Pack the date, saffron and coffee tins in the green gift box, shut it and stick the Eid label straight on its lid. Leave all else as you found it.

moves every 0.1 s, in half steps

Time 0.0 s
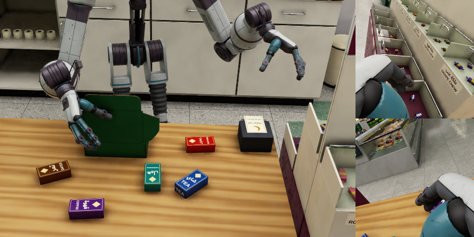C536 R440740568578562492482511402119t521486652i530630654m506630655e382765694 L602716636484564425401490512119t521513652i530370654m506370654e567757765

hold
R499490494500500504500t500503501i500497501m500496500 L503500501497506499500t500497501i500503501m500504500
R497476488501498513500t500507501i500493501m500493500 L508498502493518497500t500493501i500507501m500507500
R496462482500496523500t500510501i500490501m500490500 L513492506491528494500t500490501i500510501m500510500
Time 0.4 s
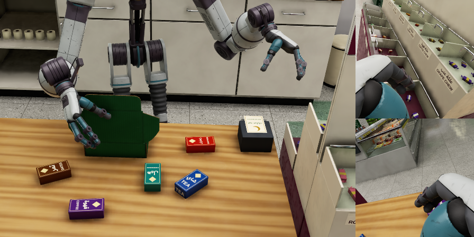C536 R440737566574567493482510402112t521492653i530624655m506625654e381763691 L603715636479562425403492521112t522508653i530376655m506375654e568756768

R499452475500496531500t500511500i500490500m500489500 L513486509491532494500t500489500i500510500m500511500
R503450475498498534500t500510500i500490500m500489500 L510474513493534497500t500490500i500510500m500511500
R508456479494500536500t500501500i500501500m500499500 L504460514499538498500t500496501i500501500m500501500
R510466482489502535500t500512501i500493500m500496500 L491442515506538501500t500483501i500510501m500506500
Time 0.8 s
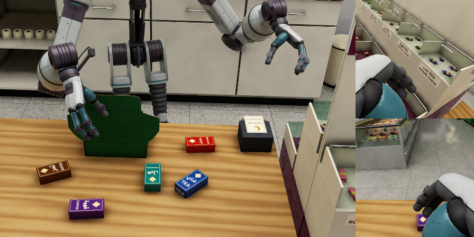C536 R439728561554584491481502402096t522500653i530616655m506616655e375756674 L603708639461561431411495546093t522498654i530385655m506384655e577748777

R512474485485504533500t500503500i500499500m500498500 L478426514513534501500t500497500i500501500m500503500
R511482488481504531500t500503500i500497500m500495500 L464414506517532501500t500500499i500502499m500505500
R510488489478502528500t500500499i500499500m500499500 L450406496522530501500t500501499i500499499
R507496489476498526500t500512500i500492500m500496500 L438408487526524500500t500486500i500508500m500506500e626378445
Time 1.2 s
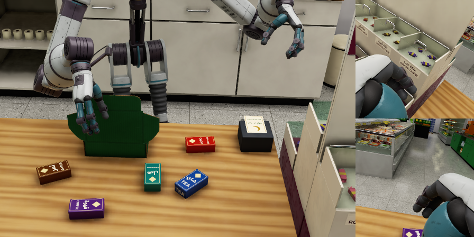C536 R441724558534591477481483403085t522506653i530612655m506612655e373752667 L594690640447569451424487564083t521492653i530389655m506389655e600731772

R503500489474496523500t500499500i500501500m500499500 L429416481525520499500t500501500i500501500m500501500e619362442
R499502491474494519500t500499500i500501500m500499500 L426428476522516498500m500499500e602362441
R496504493476492518500t500494500 L426444473521512499500
R492498491478490514500t500497500 L431454472516508499500
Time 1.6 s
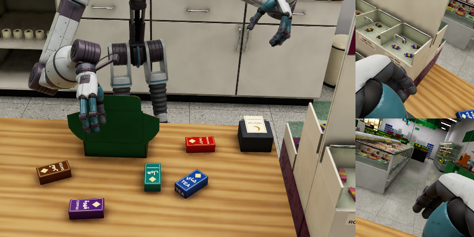C536 R440724555521590461490463408084t521507653i530611655m506610655e368751670 L578677635444577469430477568084t521494653i530390655m506390655e622701760

R491502494483490511500 L446472477510506501500
R491502496488492507500 L458486482506504501500
R492498498492492505500 L462492484506504501500e521436480
R492498498490492504500 L464492485504504502500e517434482
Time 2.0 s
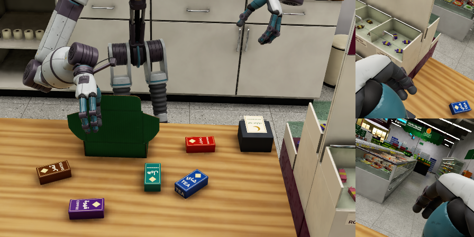C536 R438724554519588456497455411085t521506654i530611655m506610655e362750673 L569674632443578474432473569084t521494653i530390655m506390655e630682754

R492498498490492504500 L464494485504502502500e508472464
R489500497490488506500 L456500478506502501500e496528425
R485496495489486509500 L447502472507504500500e488546401
R483498492491484508500 L442508468506504499500e484540399
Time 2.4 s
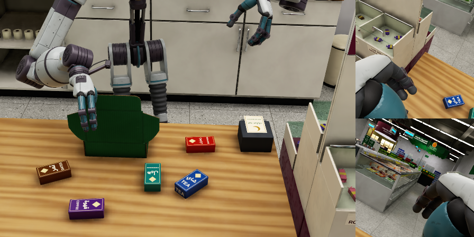C536 R435724553518585450509448415085t521505654i530611655m506610655e354747676 L558674627442579479434469569084t521494653i530390655m506390655e630683740

R480502491491480508500 L434516466508504497500
R475502490489474512500 L419522461509504492500
R471504487492470514500 L409532453509506487500e462524368
R467510488501470516500 L409544448508506486500e467504386
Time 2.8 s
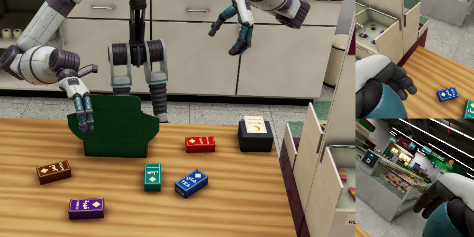C536 R430725550519584449530445422085t521505654i530611655m506610655e339737677 L541680618446583487435469569084t521494653i530390655m506390655e624690713

R463512490507470519500 L419554449505506485500e470494406
R460518497513474520500 L428564453504508483500e464506416
R457524503517478523500 L433572457502510480500e469500427
R453536511520484525500 L439578458499512479500e469502439
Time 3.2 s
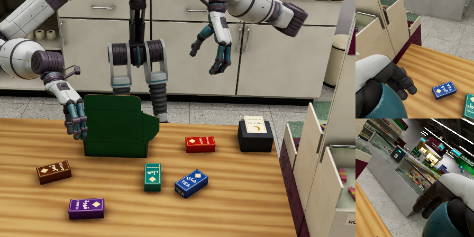C536 R421730550512591460552460425085t521505654i530611655m506610655e322715672 L525695608458591492436476573084t521494653i530390655m506390655e616689694

R447544517521488527500 L445584461498514478500e463516445
R443554526523492526500 L448590466500518474500e458528448
R439560534522496524500 L454590472500518469500e459528453
R438566536519498523500 L461590479500518469500e461524461
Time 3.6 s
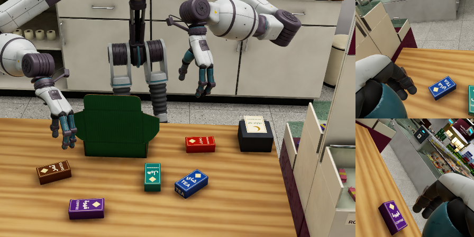C536 R407742557495597475561483423085t521505654i530611655m506610655e314702672 L515715601477597497442489581084t521494653i530390655m506390655e607694682

R442574539518500522500 L469590489501520468500e468522468
R450576536513502518500 L481584496501520468500e474516476
R460572530510502515500 L488572500502516473500e479512482
R472554520506502510500 L492554503502512480500
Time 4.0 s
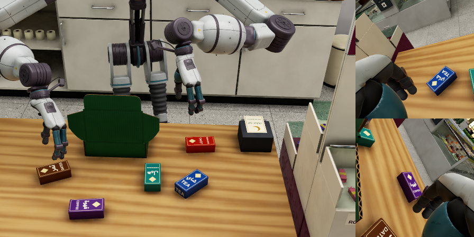C536 R396758565483597484562498422085t521505654i530611655m506610655e310698676 L512732600499600501452499588084t521494653i530390655m506390655e601697676

R483534511504502507500 L497536502500510486500
R493514504
R499504503
L501500502
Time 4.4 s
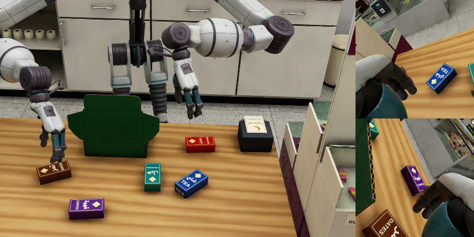C536 R394761566481597485561500421085t521505654i530611655m506610655e310699677 L512735600503600500455501589084t521494653i530390655m506390655e600698675

hold
hold
R502516496500502500500i500501500m500499500
R506534491t500504500i500497500m500496500
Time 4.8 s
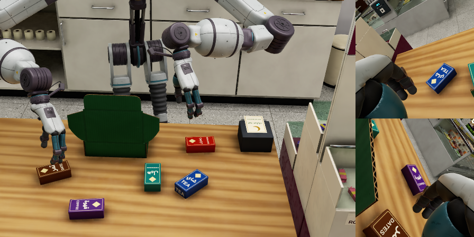C536 R395764565481597485561500421085t521505654i530611655m506610655e311700677 L512735600503600500455501589084t521494653i530390655m506390655e600698675

R508550490500504500500
R508556490500504500500
R504558495t500499500i500502500m500499500
R502552499t500503500i500499500m500498500
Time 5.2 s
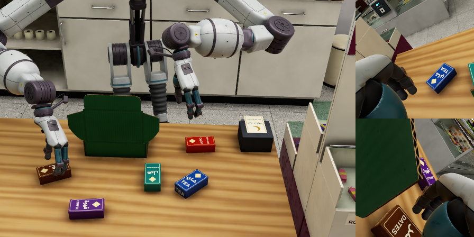C536 R396776564480597486559500419079t521508654i530609655m506607655e315708676 L512735600503600500455501589084t521494653i530390655m506390655e600698675

R500542500t500499500i500501500m500499500
R500532500t500501500i500497500
R500516500t500502500i500499500m500499500
R500506500t500509500i500496500m500497500
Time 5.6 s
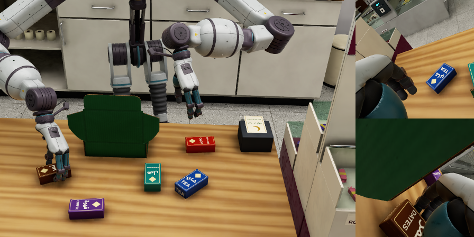C536 R396781564480597486559500420076t522510654i530607655m506605655e317711677 L512735600503600500455501589084t521494653i530390655m506390655e600698675

Rt500500499i500500499m500501500
Rt500500499m500499500
Rt500505500i500496500m500496500
Rt500503500i500497500m500496500
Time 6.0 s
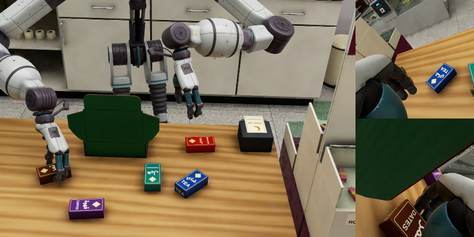C536 R396781564480597486559500420068t522515653i530605655m506602655e317711677 L512735600503600500455501589084t521494653i530390655m506390655e600698675

Rt500506500i500494500m500494500
Ri500493500m500495500
Rt500504500i500490500m500495500
Rt500503500i500495500m500495500
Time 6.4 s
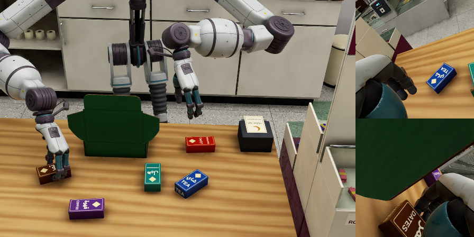C536 R396781564480597486559500420058t522518653i530597655m506596655e317711677 L512735600503600500455501589084t521494653i530390655m506390655e600698675

Rt500499500i500499500m500499500
Rt500507500i500497500m500499500
Rt501514499i500492499m500497499
Rt501518498i500489499m500495499
hold
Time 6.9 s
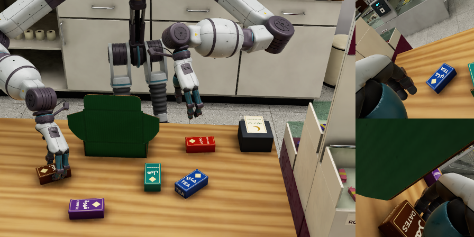C536 R396781564480597486559500420054t521521653i530597655m506594654e317711678 L512735600503600500455501589084t521494653i530390655m506390655e600698675

Rt502518497i500486498m500494499
hold
hold
R500476500 L500514504501504494500
R500452500 L503530508501508487500
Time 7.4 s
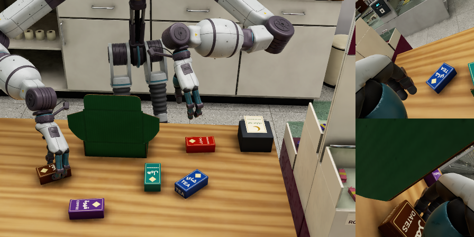C536 R396780564480597486559500420054t521521653i530596655m506593654e316711677 L512736601505600501456501590084t521494653i530390655m506390655e600698675

R494430501499496503500 L506544513503512482500
R485420507500488504500 L511556517505516478500
R470422509501478506500 L518564522506520475500e508498509
R459436514504470510500 L528566525507522477500e518494517
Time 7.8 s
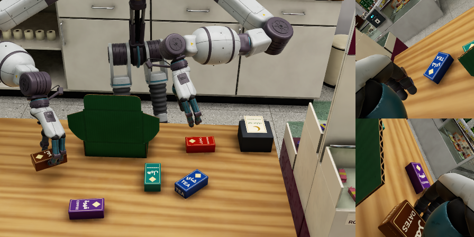C536 R393764565479596484566502425053t521521653i530596655m506593654e310698676 L515748604521598503467505594084t521494653i530390655m506390655e600699676

R451450516505466511500 L536562524507524481500e525494529
R454462521505464511500 L541558524510524486500e529496536
R459466533505464511500 L533542519509518492500e525494529
R463472547506466513500 L525530513506512494500e517494520
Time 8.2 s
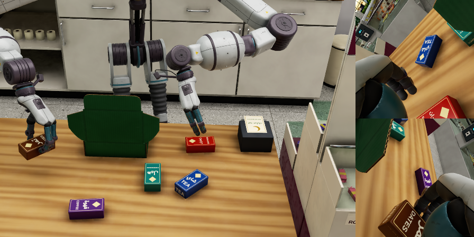C536 R384756569475595481581509442053t521521653i530596655m506593654e302678678 L523759609532595504483502598084t521494653i530390655m506390655e606698682

R471476567506466513500
R480482585506466510500 L503502501
R491490600508470509500
R503496607508474509500
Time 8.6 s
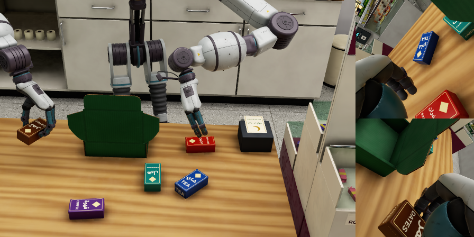C536 R378751584472593477592519465053t521521653i530596655m506593654e297653682 L525761610534594504486500599084t521494653i530390655m506390655e607698683

R516500608509476506500
R525502605507476503500
R546504592506476499500
R567506576505476497500
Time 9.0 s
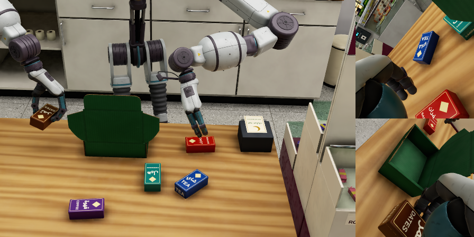C536 R382751606473593476596524483053t521521653i530596655m506593654e298636684 L525761610534594504486500599084t521494653i530390655m506390655e607698683

R585510553505478492500
R595510528505480490500
R601508510504482488500
R603508499503484486500
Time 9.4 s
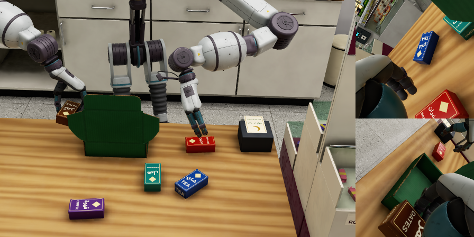C536 R402753616482595475598518500053t522521653i530596655m506593654e298659682 L525761610534594504486500599084t521494653i530390655m506390655e607698683

R603508495502486485500e534658479
R603508495502486485500
R603508495500486486500
R597508496500486486500 L501502502
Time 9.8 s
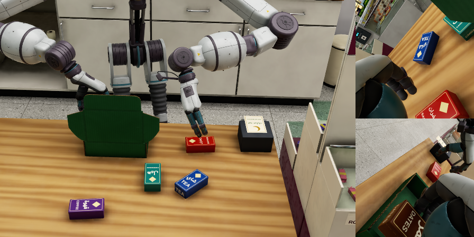C536 R428755615497597476599506512053t521521653i530596655m506593654e307692677 L525761610534594504486500599084t521494653i530390655m506390655e607698683

R576506497500488488500
R551504499500492493500
R526502500
hold
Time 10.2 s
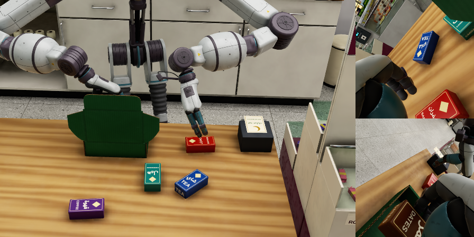C536 R441757614504597476598500519053t522521653i530596655m506593654e315704672 L525761610534594504486500599084t521494653i530390655m506390655e607698683

hold
hold
R499514491501502497500
R500530481501504497500
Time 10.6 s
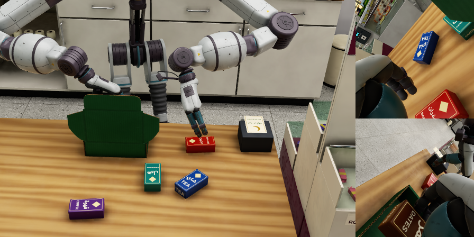C536 R441758614505597476598500518053t521521653i530596655m506593654e315705673 L525761610534594504486500599084t521494653i530390655m506390655e607698683

R499546479501504497500
R499554479501504497500t503518497i499486498
R499560487
R500558493
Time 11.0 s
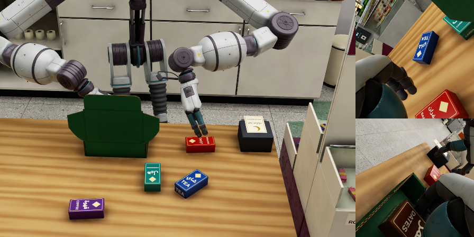C536 R441768610506597477599498516053t522521653i530596655m506593654e317710674 L525761610534594504486500599084t521494653i530390655m506390655e607698683

R501548497
R501538497
R500530500
R499528503t501514498i499490499m500496499
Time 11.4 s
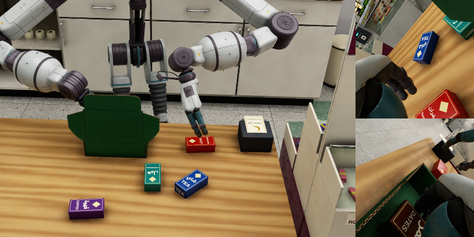C536 R440779609506597477599498516053t523521653i530596655m506593654e319714675 L525761610534594504486500599084t521494653i530390655m506390655e607698683

R501516502t500505500i500497500m500499500
Rt500499500i500501500m500501500
hold
Rt500499500i500501500m500501500
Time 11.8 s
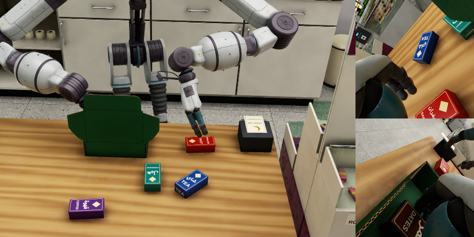C536 R441781609506597477599498515057t523519653i530598655m506594655e320715676 L525761610534594504486500599084t521494653i530390655m506390655e607698683

R499500498i500501500m500501500
Rt500497500i500503500m500503500
Rt500494500i500507500m500508500
Rt499495500i500505500m500507500
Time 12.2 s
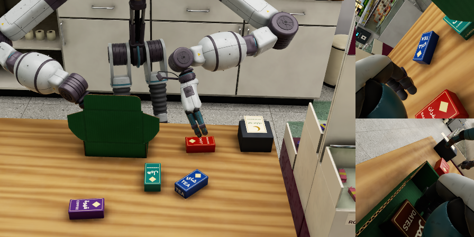C536 R440781609506597477599498516061t523518654i530600655m506596655e320715676 L525761610534594504486500599084t521494653i530390655m506390655e607698683

Ri500502500
Ri500498500
hold
R500500500499502503500
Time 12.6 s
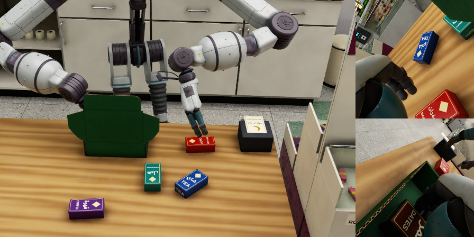C536 R440781609505597477599498515069t522513654i530603655m506602655e320715676 L525761610534594504486500599084t521494653i530390655m506390655e607698683

R501496502499508510500
R503492505499516517500
R503490505499520522500
R501490506498522527500
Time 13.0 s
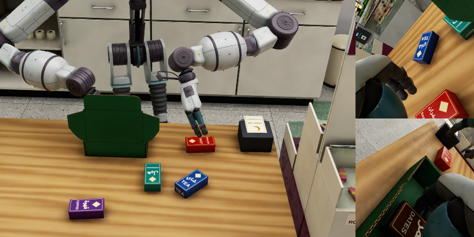C536 R440780610492597476599509505069t522513654i530602655m506602655e322717674 L525761610534594504486500599084t521494653i530390655m506390655e607698683

R503490505497522530500
R502488503499520532500
R502490503500516533500
R504490502499512536500
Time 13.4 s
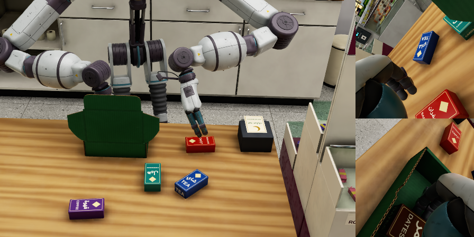C536 R439777611464591478593535490069t522513654i530603655m506603655e331724668 L525761610534594504486500599084t521494653i530390655m506390655e607698683

R501490502500510538500
R498490501502510537500
R497492502502510537500
R492494503501508535500
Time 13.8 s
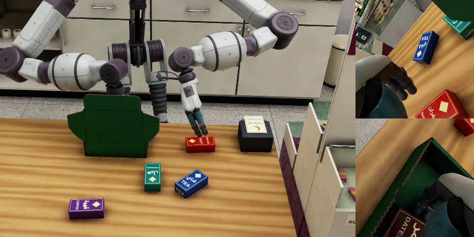C536 R438775611442579482581556484069t522513654i530603655m506603655e344729659 L525761610534594504486500599084t521494653i530390655m506390655e607698683

R482496502501504525500m500499500
R475498501
R479500501500502504500
hold
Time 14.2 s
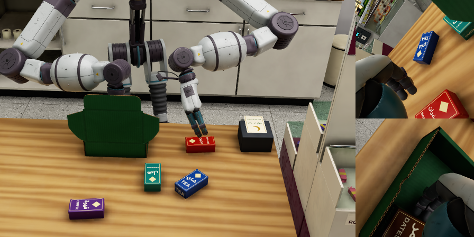C536 R433774612433572483574565482069t522513654i530603655m506603655e346729656 L525761610534594504486500599084t521494653i530390655m506390655e607698683

R500502500500500500500
hold
hold
R502480503500498493500 L503514493500504500500t500499500i500502500m500502500
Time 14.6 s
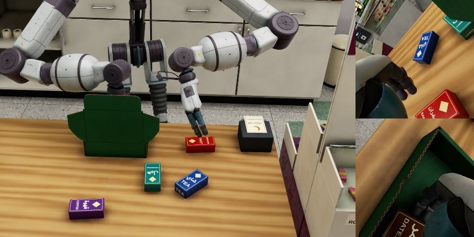C536 R434774612433572483574565482069t522513654i530602655m506602655e346729656 L525761610534594504486500599084t521494653i530390655m506390655e607698683

R501460506501496483500 L504530488500506500500i500501500m500501500
R497448507499492472500 L506544487500506500500t500495500i500503500m500502500
R493444507500492467500 L506554487500506500500t500499500i500501500
R491442508501492464500 L503556493t500497500i500503500m500503500e497514507
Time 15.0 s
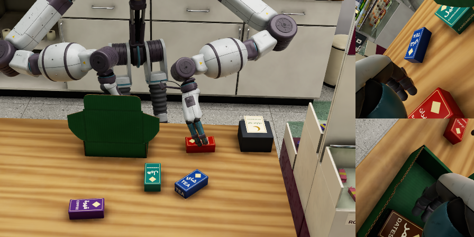C536 R434762613451585480587547487069t522513654i530602655m506602655e336723660 L526772607534594503491500600079t521492653i530392655m506391655e606700685

R490442506503492463500t500498500i500502500m500502500 L502552499t500495500i500505500
R489436502506494464500t500495500i500506500m500506500 L500540500t500500499i500501500m500501500
R492430498511496465500t500492500i500508500m500508500 L500532500t500498500i500502500m500501500
R492424491518498468500 L500516500t500493500i500506500m500504500
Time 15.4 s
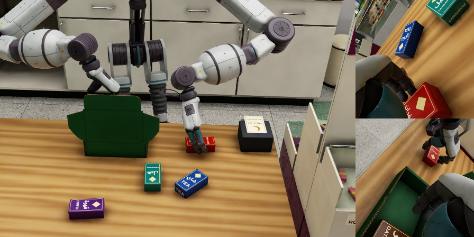C536 R433750614473595482596526492078t522509654i530608655m506607655e322712667 L526779607534594503491500600075t521490653i530395655m506393655e605704686

R492420486524500471500 Lt500496500i500504500m500503500
R498416482529502475500 Lt500495500i500505500m500506500
R505412478532504480500m500501500 Lt500494500i500505500m500507500
R515410474534508483500 Lt500491500m500510500
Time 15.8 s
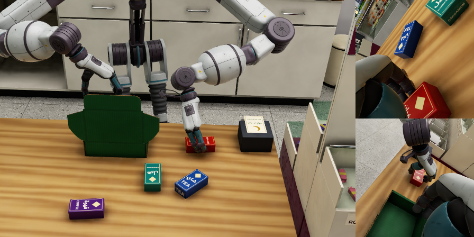C536 R434732611491600502599509494085t522505654i530610655m506610655e320705664 L526780607534594503491500600062t522483653i530401655m506400655e605704686

R524410471536510489500 Lt500497500i500505500m500505500
R532416468537514496500 Lt500502500i500505500m500501500
R538422462535516499500 Lt500496499i500503499m500502499
R541434456532518506500 Lt501488498i500505499m500504499
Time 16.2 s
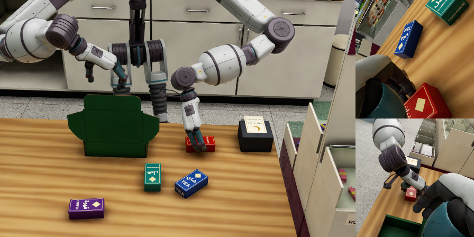C536 R441712604498595531599507484085t522505654i530610655m506611655e331706649 L526780607534594503491500600055t522481653i530405654m506404654e605704686

R543444452530520510500 Lt501480498i500508499m500506499
R544456449527524514500 Lt501483498i500509499
R543468447522524517500 Lt501483498i500512499m500507499
R543478447519524519500 Lm500508498
